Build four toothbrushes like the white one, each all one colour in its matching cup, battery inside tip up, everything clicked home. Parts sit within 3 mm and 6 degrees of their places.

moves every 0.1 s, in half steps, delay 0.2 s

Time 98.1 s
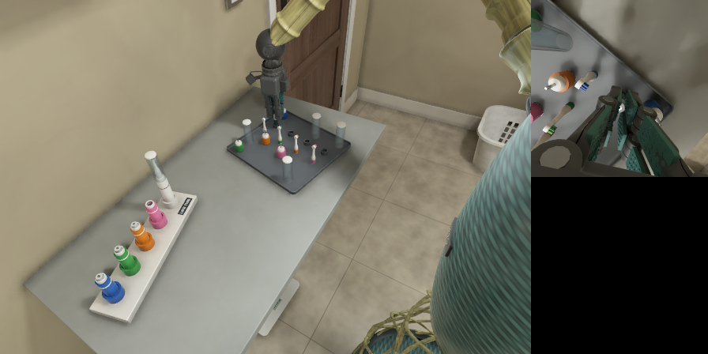C547 R499661478500600500540500592008e583518459

R499486498
R499468498
R498440497
R495420491e529462487
R480412472e518458480
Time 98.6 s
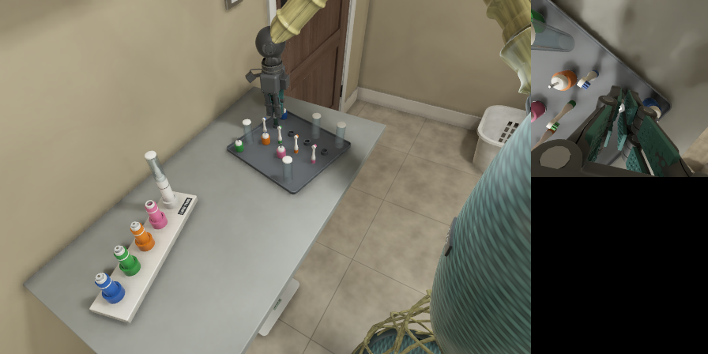C547 R499658478500600500540500592008e584517458

R464418454e498456471
R448432438502498499500e476460465
R439444427
R438456423500498500500
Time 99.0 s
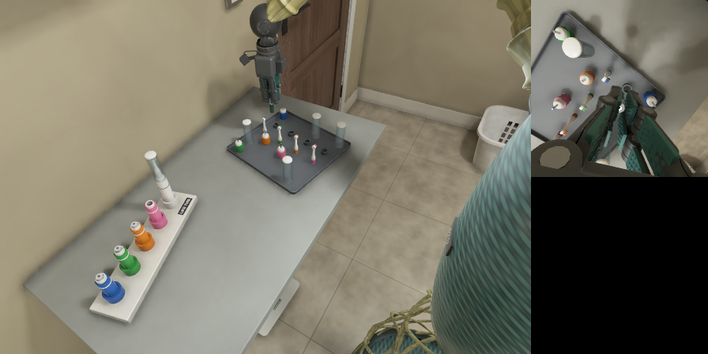C547 R495641473500600500540500592008e587508453

R440462422498498501500
R436464420498496501500e456482466
R433466419e453486466
R433468419500498500500e450486461
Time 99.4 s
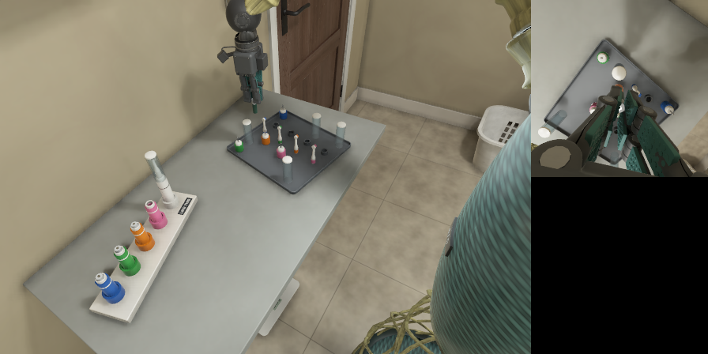C547 R482631457500600500539500592008e578500445

R435466418500498500500e449486459
R436464420500496500500e450486458
R436466420e450488458
R434468421e452490457
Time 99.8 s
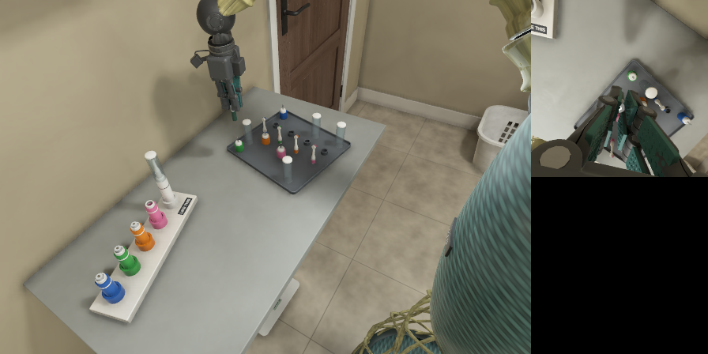C547 R468624439500600500537499593008e567497436

R433468419498498501500e451492455
R435468418e453494454
R436466420500498500500e453496454
R434464421500496500500e452498452
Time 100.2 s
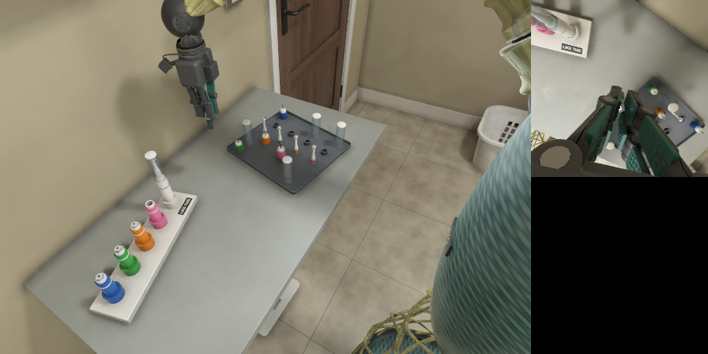C547 R454617422500600500535500594008e556495426

R434466421e453500451
R433468419e452502450
R435472418501498502500e451506448
R433484419501496502500
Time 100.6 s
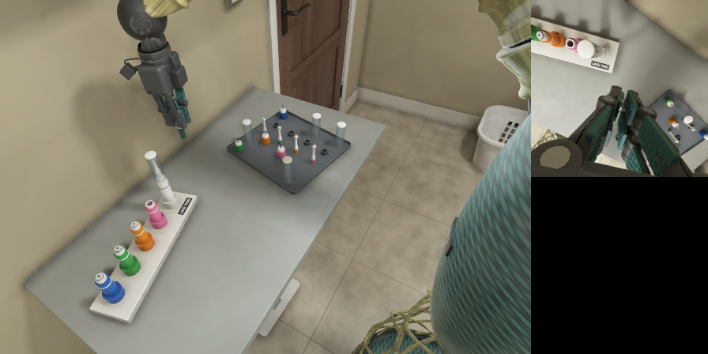C547 R439609405501600500533500594008e545494415

R436502420
R442534430498498501500
R454562444
R469580465e452546483
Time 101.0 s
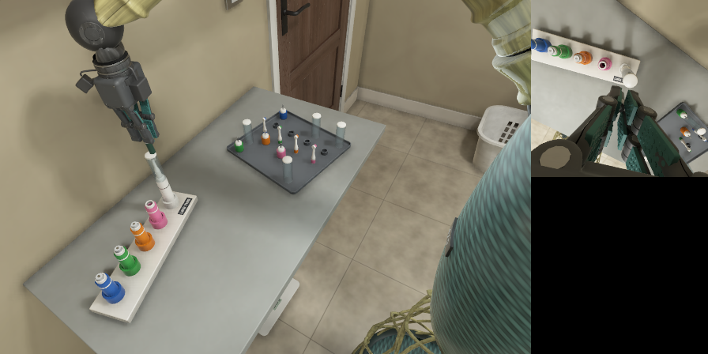C547 R425606387501600500531499595008e533497403

R484584482e462544495
R493568493e475532501
R499544498
R502520499
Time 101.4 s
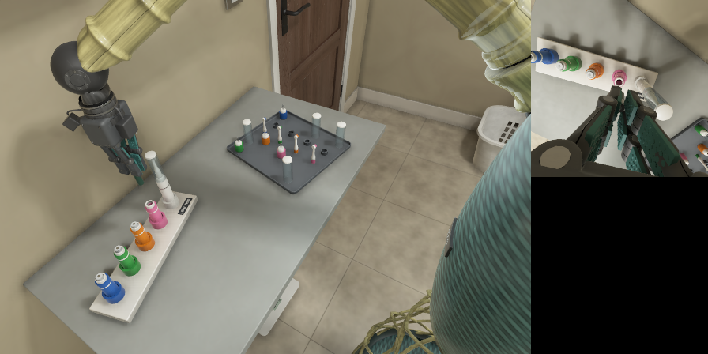C547 R418622378501600500531500595008e522506398

hold
hold
hold
hold
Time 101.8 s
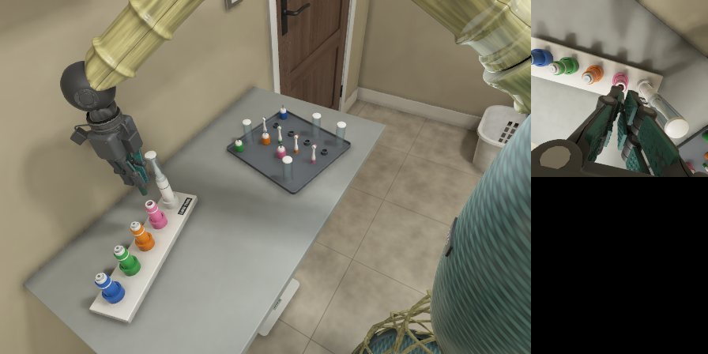C547 R418628377500600500531500595008e520509398

hold
R500516500
R498532501
R498542501
R500540500
R502534499
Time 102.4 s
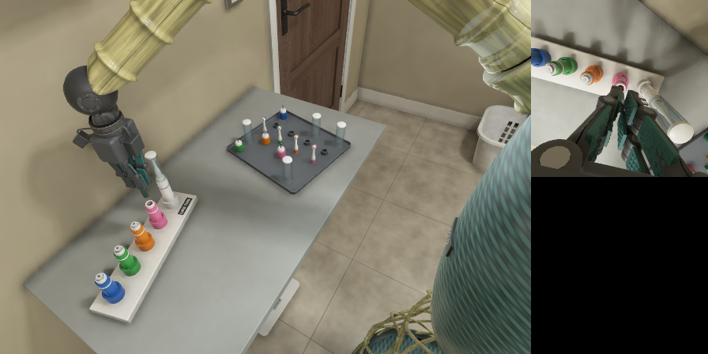C547 R418632378500600500531500595008e518511398

R500530500
R500536500
R500544500e486526504
R500538500e489524505
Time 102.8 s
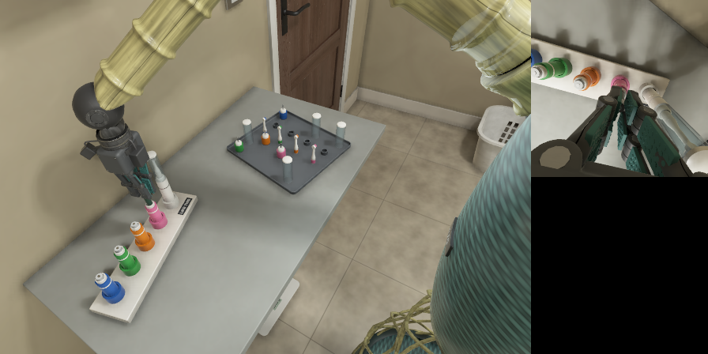C547 R418639378500600500531500595008e516514398

R500528500e492516503
hold
R502504499
hold
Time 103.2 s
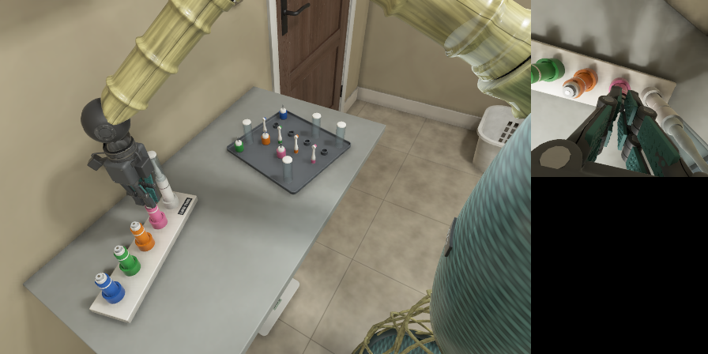C547 R418647378500600500531500595008e514519399

R500500500
hold
hold
hold
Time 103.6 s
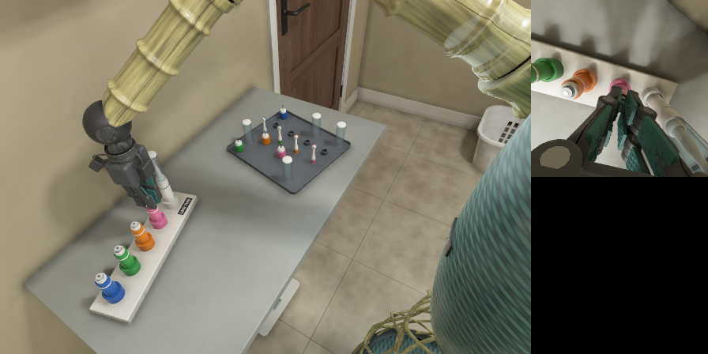C547 R418648378500600500531500595008e514519399

R500498500
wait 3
R500500500500500500516
hold
hold
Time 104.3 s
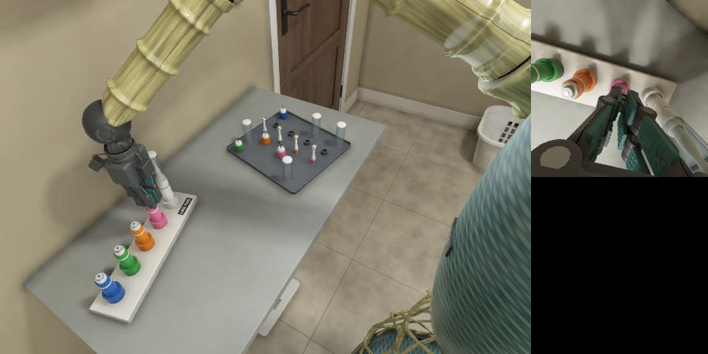C547 R418647378500600500531500595008e514519399

hold
hold
hold
R500484500
R500464500
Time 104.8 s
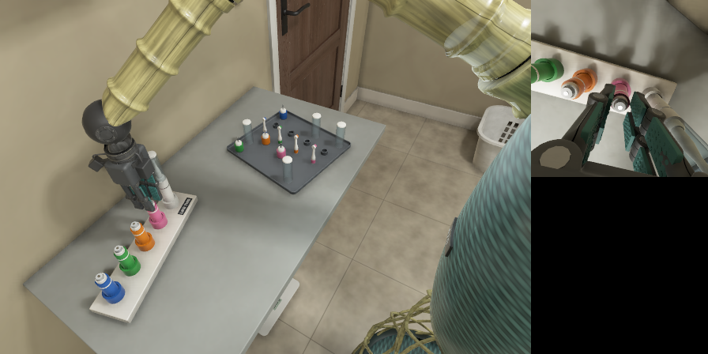C547 R418647378500600500531500595024e514519399

R501436497
R501414497e526458500
R500400500e533454503
R503400505e534454502
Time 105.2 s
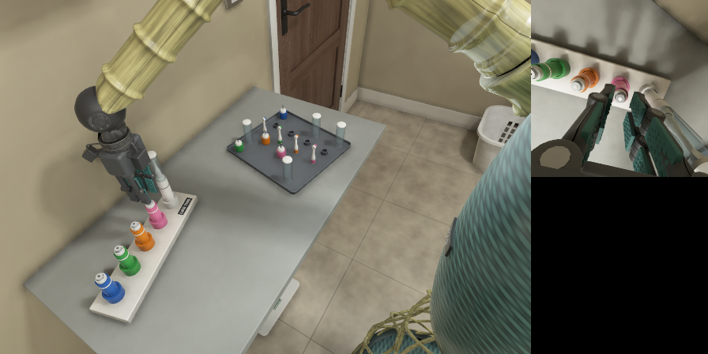C547 R418638378500600500531500595024e516515398

R516418518e538458512
R529440536e544464525
R548468559e549470541
R560492578500500500515e554476553
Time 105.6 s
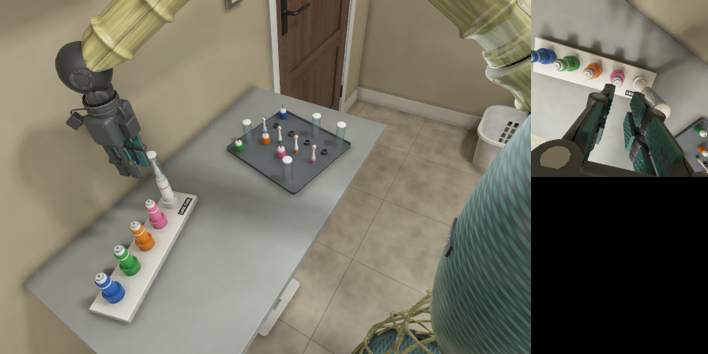C547 R420618380500600500531500595024e524505400

R567510586e555484558
R566518584e552490557
R568524583e549494557
R566526584e550498554
